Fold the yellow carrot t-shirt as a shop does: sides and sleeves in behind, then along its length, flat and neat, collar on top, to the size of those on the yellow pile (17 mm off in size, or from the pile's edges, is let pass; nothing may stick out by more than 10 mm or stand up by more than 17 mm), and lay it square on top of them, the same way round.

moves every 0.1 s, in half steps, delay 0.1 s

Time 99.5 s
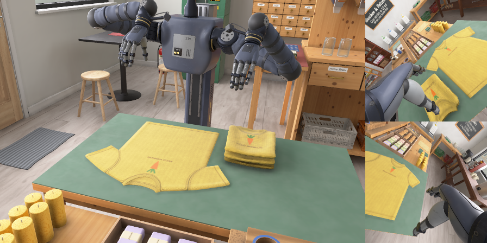C524 R456573554500600500452500412096t515488623i521606624m504606625r487607622l472604602e403541621 L553579514500600500548500588096t515512623i521394624m504394625r488393622l472396602e618581568

hold
B500500503
B500500512
B500500525
L504500500 B500500538
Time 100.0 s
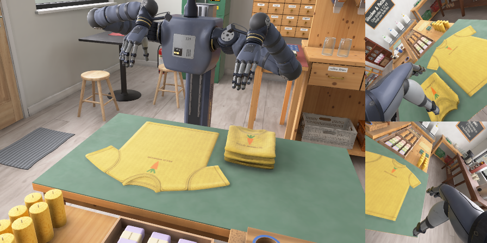C524 R458573553500600500453500412096t515488623i521606624m504606625r487607622l472604602e403541620 L555579515500600500547500589096t515512623i521394624m504394625r488393622l472396602e619581569

B500500548
R504500500 L504500502 B500500557
B500500565
R502500500 B500500571
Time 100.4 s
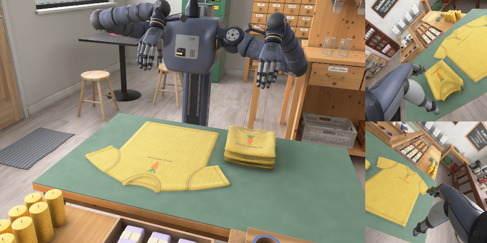C524 R477573545500600500468500405096t515488623i521606624m504606625r487607622l472604602e411541604 L579579523500600500532500595096t515512623i521394624m504394625r488393622l472396602e631581584

B500500575
R502498500 L502500500 B500500577
B500500577
B500500575
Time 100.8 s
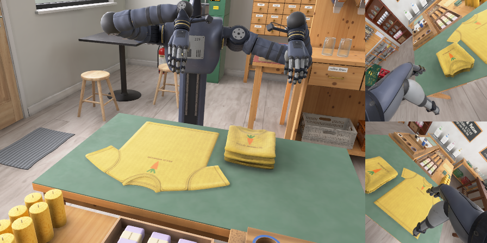C524 R506573538500600500491500400096t515488623i521606624m504606625r487607622l472604602e427541582 L610579540500600500509500600096t515512623i521394624m504394625r488393622l472396602e647581611

B500500571
B500500565
B500500557
B500500548
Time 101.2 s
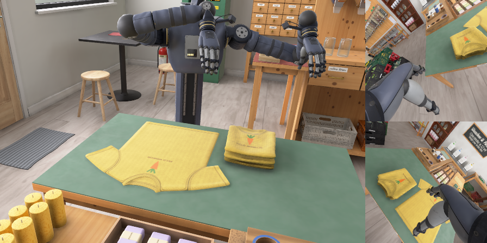C524 R532573539500600500511500401096t515488623i521606624m504606625r487607622l472604602e448541564 L634579562500600500488500599096t515512623i521394624m504394625r488393622l472396602e655581640

R497500501 B500500538
L497498498 B500500526
R496500499 B500500514
R494500498 L495500496 B504500504
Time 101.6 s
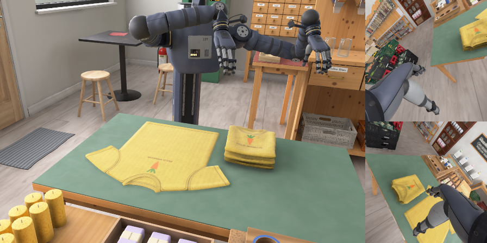C524 R545572541500600500522500402096t515488623i521606624m504606625r487607622l472604602e460541557 L644578574500600500478500598096t515512623i521394624m504394625r488393622l472396602e657581657

B514500500
B529500499
B542500499
B552500499
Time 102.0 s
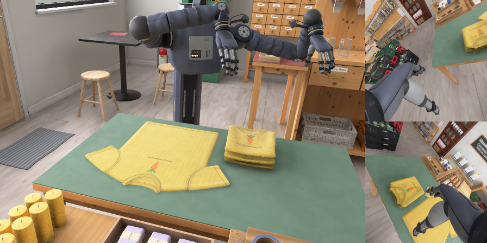C524 R547572534500600499522499402096t515488623i521606624m504606625r487607622l472604602e462541550 L645578567500600499478501598096t515512623i521394624m504394625r488393622l472396602e659581651

B557500499
B557500500
B552500500
B543500500
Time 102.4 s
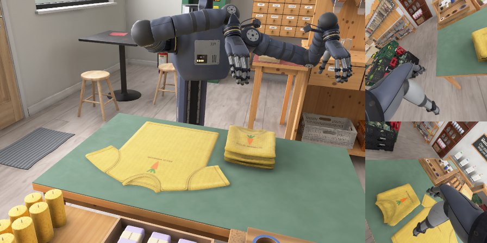C524 R552573509500600500522500402096t515488623i521606624m504606625r487607622l472604602e467541527 L651579542500600500478500598096t515512623i521394624m504394625r488393622l472396602e664581628

B530500500
B515500500
R498496509 B504500497
B499500489
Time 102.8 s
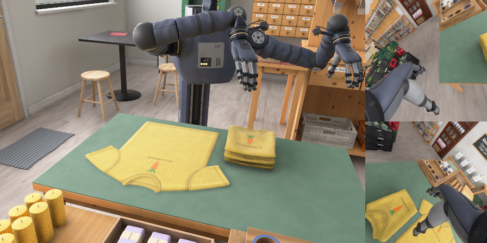C524 R554573497500600501522501402096t515488623i521606624m504606625r487607622l472604602e470541514 L653579531500600501478499598096t515512623i521394624m504394625r488393622l472396602e667581614

B499500477
R498502496 B500500466
L497502493 B500500457
R497500498 B500500449
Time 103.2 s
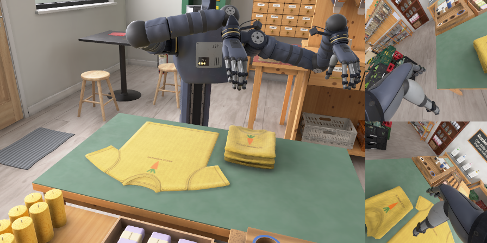C524 R545573497500600500514500401096t515488623i521606624m504606625r487607622l472604602e463541518 L646579522500600500486500599096t515512623i521394624m504394625r488393622l472396602e666581606

R496498502 B500500441
R496498503 L497498501 B500500435
B500500429
B500500425
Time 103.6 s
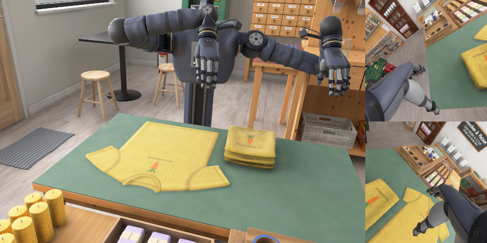C524 R524573496500600500499500400096t515488623i521606624m504606625r487607622l472604602e446541530 L628579505500600500501500600096t515512623i521394624m504394625r488393622l472396602e661581582

B500500422
B500500421
B500500420
B500500421
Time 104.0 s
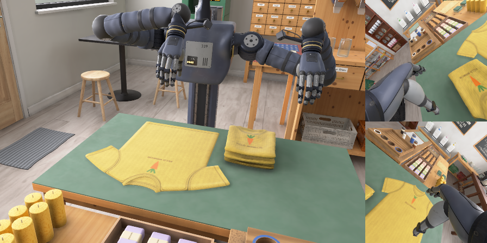C524 R491573501500600500472500404096t515488623i521606624m504606625r487607622l472604602e426541552 L594579483500600500527500596096t515512623i521394624m504394625r488393622l472396602e648581552

B500500424
B500500429
B500500435
B500500442
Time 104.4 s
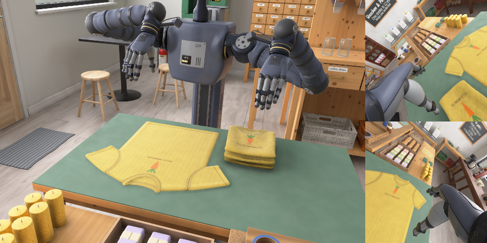C524 R465573512500600500452500412096t515488623i521606624m504606625r487607622l472604602e413541577 L561579471500600500548500588096t515512623i521394624m504394625r488393622l472396602e628581527

B500500449
B500500458
R502500500 L502500502 B500500468
B500500478
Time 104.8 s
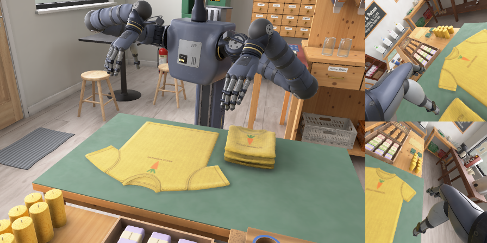C524 R451573522500600500440500420096t515488623i521606624m504606625r487607622l472604602e407541596 L540579468500600500559500580096t515512623i521394624m504394625r488393622l472396602e612581512

L504500499 B500500488
R504500499 L504498499
hold
hold
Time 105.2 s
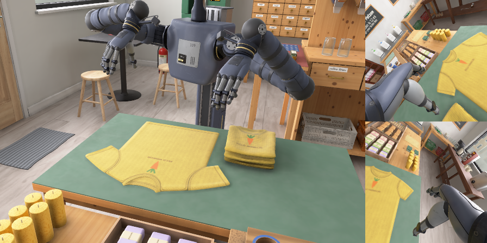C524 R447573525500600500437500422096t515488623i521606624m504606625r487607622l472604602e406541601 L534579468500600500563500578096t515512623i521394624m504394625r488393622l472396602e608581509

hold
R498498501
hold
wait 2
R500496500 L500496500
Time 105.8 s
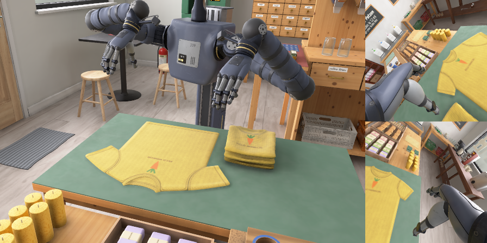C524 R447572525500600500437500422096t515488623i521606624m504606625r487607622l472604602e406541600 L534578468500600500563500578096t515512623i521394624m504394625r488393622l472396602e608581509

R500484500e500484500 L500484500e500484500
R500468500e500468500 L500468500e500468500
R500454502e500458500 L500454502e498458499
R500450502e502454500 L500448502e497454497
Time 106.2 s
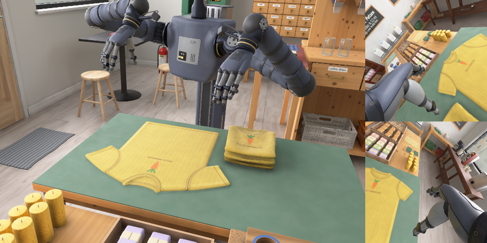C524 R447569524500600500437500422096t515488623i521606624m504606625r487607622l472604602e406537600 L534575468500600500563500578096t515512623i521394624m504394625r488393622l472396602e608577509

R500452500e502454500 L498452500e497456497
R500460500e500460500 L500460500e500460500
R500460500e500460500 L500460500e500460500
R500460500e500460500 L500458500e500458500
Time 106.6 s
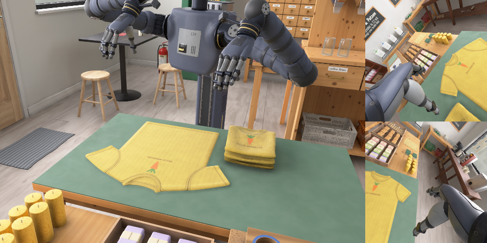C524 R447558525500600500437500422096t515488623i521606624m504606625r487607622l472604602e407528600 L535564468500600500563500578096t515512623i521394624m504394625r488393622l472396602e607568508

R500460502e500460500 L500460500e500460500
R500470502e498466500 L500470500e503464505
R498484500e498478500 L500486500e506478507
hold
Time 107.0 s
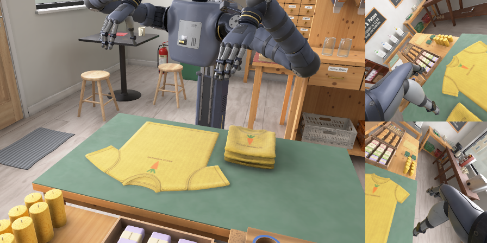C524 R447550525500600500437500422096t515488623i521606624m504606625r487607622l472604602e406519600 L535556468500600500563500578096t515512623i521394624m504394625r488393622l472396602e607559508

hold
hold
hold
hold
R502500501
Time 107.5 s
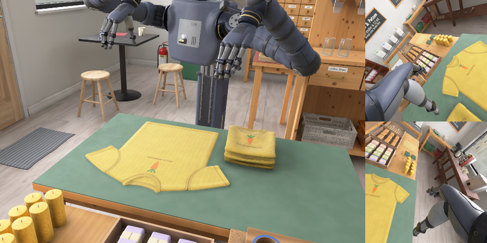C524 R447550525500600500437500422096t515488623i521606624m504606625r487607622l472604602e406518601 L535556468500600500563500578096t515512623i521394624m504394625r488393622l472396602e608558509

R506506500501498496500
R515516500503498489500
R523524502506498482500e498506500
R532528504507496478500e498506500
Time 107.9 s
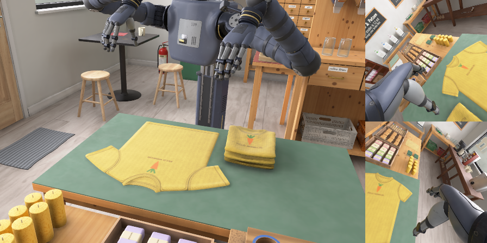C524 R449552525506600502438505422096t515488623i521606624m504606625r487607622l472604602e406520600 L535556468500600500563500578096t515512623i521394624m504394625r488393622l472396602e608558509

R541534506507496471500e498514499
R550540510511496464500e494524500
R559542512513498455500e494528500
R568538514514500449500e494532500
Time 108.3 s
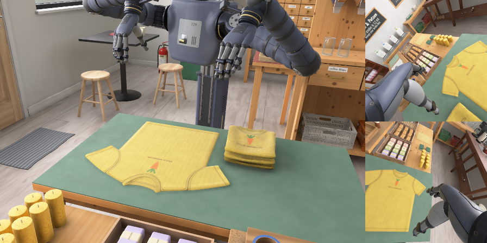C524 R460560527529595510444525421096t515488623i521606624m504606625r487607622l472604602e405523600 L535556468500600500563500578096t515512623i521394624m504394625r488393622l472396602e608558509

R575534518517502444500e492534502
R582526520521506439500e492538502
R584516520524510434500e494540501
R585504517527514427500e495540503
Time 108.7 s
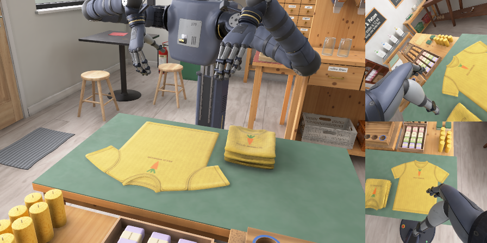C524 R478566531566572520459557429096t515488623i521606624m504606625r487607622l472604602e404530600 L535556468500600500563500578096t515512623i521394624m504394625r488393622l472396602e608558509

R580490514530520424500e492544508
R572478506535526421500e495548505
R561468497541532417500e494552510
R545462482547536418500e495554512
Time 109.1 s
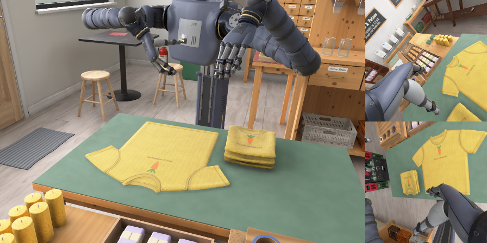C524 R496561533597519517492587451096t515488623i521606624m504606625r487607622l472604602e403539601 L535556468500600500563500578096t515512623i521394624m504394625r488393622l472396602e608558509

R526458466551540417500e499556511
R506456451555544418500e499552513
R486460439558548419500e500548515
R468464432560550421500e500542515
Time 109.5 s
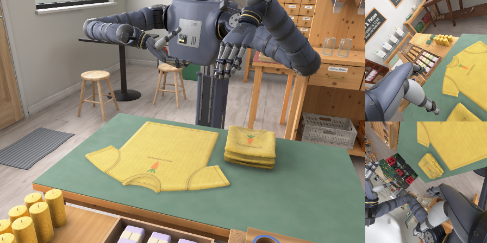C524 R501550523589459482538591482096t515488623i521606624m504606625r487607622l472604602e402550603 L535556468500600500563500578096t515512623i521394624m504394625r488393622l472396602e608558509

R452472426563552422500e503542512
R439488423565552423500e503540512
R430512427568552427500e503534512
R426538438572548434500
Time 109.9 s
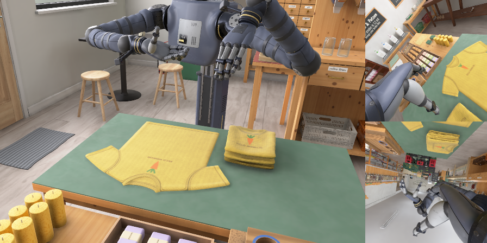C524 R490544507548440436576565496096t515488623i521606624m504606625r487607622l472604602e403559605 L535556468500600500563500578096t515512623i521394624m504394625r488393622l472396602e608558509

R430566454575544437500
R438588468578542441500e507534511
R451606488581538446500e506530509
R465616509583534452500e506528509
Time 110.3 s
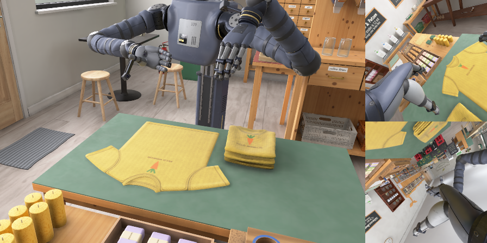C524 R472562495494485401597522490096t515488623i521606624m504606625r487607622l472604602e404565608 L535556468500600500563500578096t515512623i521394624m504394625r488393622l472396602e608558509

R481620530582530456500e507528511
R494618547579524461500e507526511
R506610563576518466500e506522509
R515600575575514470500e504520509
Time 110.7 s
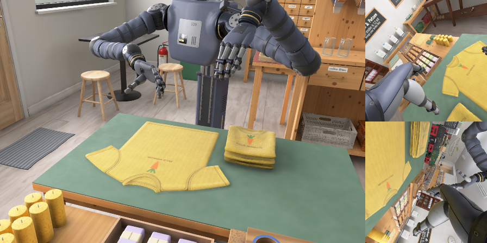C524 R467587501479541411598502478096t515488623i521606624m504606625r487607622l472604602e405572610 L535556468500600500563500578096t515512623i521394624m504394625r488393622l472396602e608558509

R521586583572512473500e506518507
R526570586566508477500e506516507
R528556586561504480500e505514505
R526542584556500484500e505514505
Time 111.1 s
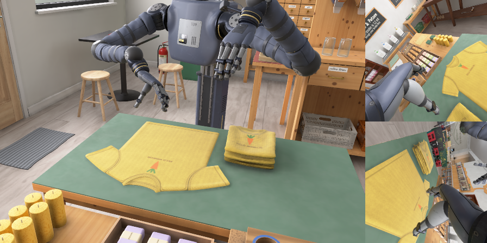C524 R473610522487586452595497469096t515488623i521606624m504606625r487607622l472604602e406576612 L535556468500600500563500578096t515512623i521394624m504394625r488393622l472396602e608558509

R524530578550500487500e503512505
R520522571543498489500e503510505
R518514561535496491500e503508503
R515508550529498493500e503508503
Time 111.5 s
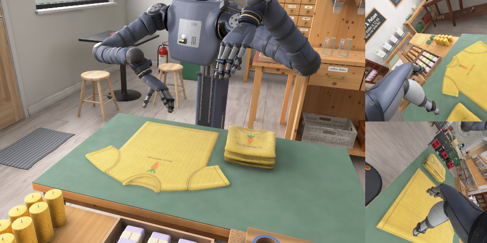C524 R478617540496599484595499469096t515488623i521606624m504606625r487607622l472604602e407579614 L535556468500600500563500578096t515512623i521394624m504394625r488393622l472396602e608558509

R510504539523498494500e502506501
R507502527515498496500e502504501
R503502514508498498500
R501500506
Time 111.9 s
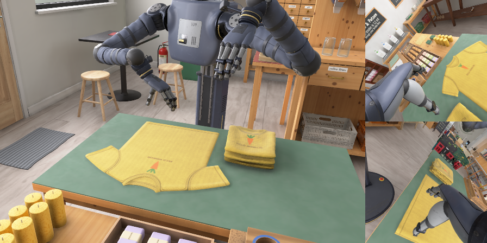C524 R481618549500600499595500470096t515488623i521606624m504606625r487607622l472604602e408580614 L535556468500600500563500578096t515512623i521394624m504394625r488393622l472396602e608558509

hold
hold
hold
R500502500t500501500i500499500m500499500r500499500l500499500 L487508499500504500500t500497501i500502501m500501500r500501500l500501500
R500504500i500499500m500499500r500498500l500499501 L477518498498510499500t500492502i500504501m500502500r500502500l500501501
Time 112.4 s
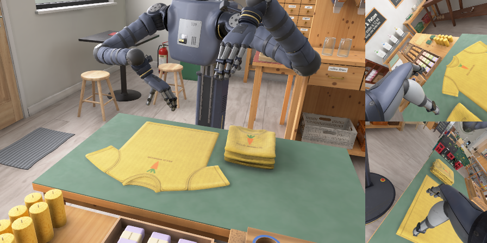C524 R481618549500600500596500471096t515488623i521606624m504606625r487607622l472604602e408580614 L534556468500600500563500578096t515512623i521394624m504394625r488393622l472396602e608558509

Rt500508502i500495501m500496500 L470524497496512499500t500496501i500502501r500502500
R500504500t500502501i500498501r500497500l500498502 L470528497496512499500t500489503i500506502m500506501r500503500l500502501
R500506500r500498500l500498501 L467530498498514499500t500502499i500501500m500502500l500502501
R500506500t500501500i500498500m500497500r500497500 L464532497498516500500t500502500i500502500m500503500r500503500
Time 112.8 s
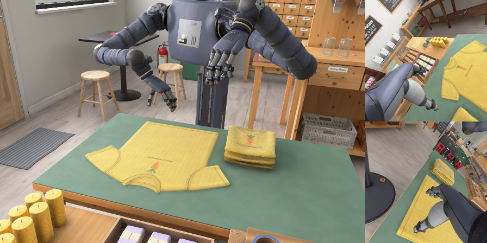C524 R481619549500600500596500471095t515492624i521603625m504603625r488603622l472602604e408580615 L528562467501600498570501572089t515503626i521400626m504398626r488397622l472398603e605561508

R500506500t500506501i500496501m500499500l500499500 L457536494496516501500t500499500m500499500l500501501
R500508500t500503500i500498500m500497500r500497500l500499500 L453542494496518499500t500499500i500497499m500503500r500503500l500499500
R500508500t500505501i500497500r500497500 L447546495493522498500i500497499m500503500r500503500l500501500
R500508500t500514502i500492501m500495500r500495500l499500500 L443552494494524500500t500498499i500497498m500504499r500505500l500503502
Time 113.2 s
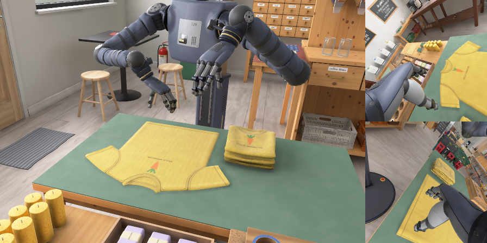C524 R481620549500600500596500471089t515496625i521599626m504601625r488601622l473597606e408581615 L520569466501600496577502563087t515504625i521404627m504399626r488399622l472398604e600566506

R500508500t500502500i500497500m500496500 L438556493494526500500m500504500r500504500l500505502
R500510500t500506500i500498500r500495500l499500500 L436558494494526500500t500497500i500500498m500505500r500505500l500505502
R498510500t500494498i500501499m500497500r500497500l500499500 L430560493493528498500t500496500i500503498m500505500r500504500l500501501
R499510502t500499499i500498499m500495500r500495500l500497501 L428564492493530498500t500495501i500496499m500501500r500501500l500501501
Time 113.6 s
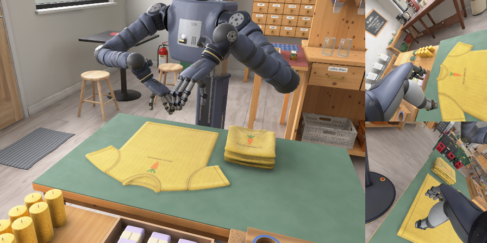C524 R481622549500600500596500471076t515504626i521594626m504596625r488595622l473593608e409582615 L505583464501600490589503545081t515501624i521406627m504406625r488406622l472405607e591573505

R500512502t500500499i500497499m500495500r500495500 L426566492492530500500t500482500i500500501m500504500r500501500l500502501
R500512500t500503500i500496500m500495500r500495500l499498500 L426568492492530500500t500497500i500507499m500505500r500505500l500508503
R500510500t500504500i500494500m500495500r500495500 L426566492491530498500t500500499i500508499l500503501
R500510500t500504500i500494500m500495500r500495500l499499500 L428564492493530498500t500500499i500505498m500505500r500505500l500506501
